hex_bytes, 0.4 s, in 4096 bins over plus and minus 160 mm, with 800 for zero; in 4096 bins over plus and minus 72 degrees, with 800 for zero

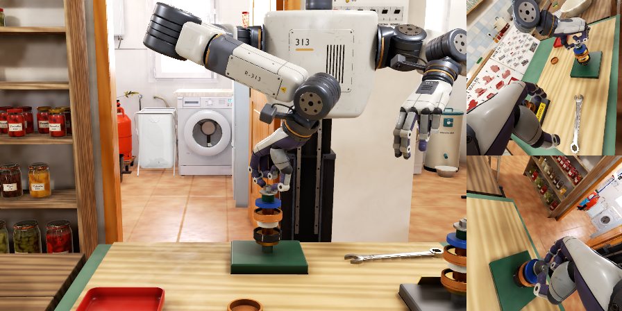R 74 262 939, 0 100 0, -61 0 79, 11, tips 18 28 107, 18 66 107, 6 43 74, -10 40 64, -21 39 58. L 362 178 958, 0 100 0, 69 0 72, 77, tips 15 -1 124, 24 -92 125, 6 -93 125, -10 -40 66, -22 -39 60. Base. Camera 423, 0 20 98, 100 0 0

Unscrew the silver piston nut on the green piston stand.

80B7DC7FD7F67FED30E1A80080080080080080080080080080080080080080080080080080080080080032B800800800800800800800800800800800800800800800800800800
